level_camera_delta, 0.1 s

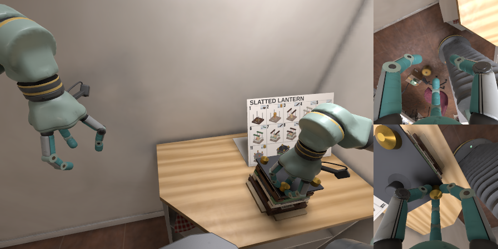R 300 454 281, -1 100 0, -82 -1 -57, 18, tips 0 -17 145, 15 8 146, -14 8 146. L -257 289 271, 0 100 0, 93 0 36, 63, tips 0 40 147, 35 -20 147, -35 -20 147. Base. Camera 604, 0 61 79, 100 0 0

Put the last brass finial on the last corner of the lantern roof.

R501501500500564499485t500512494i483490490m516490490 L500500500500500500501t500501500i500500500m500500500 B500500500
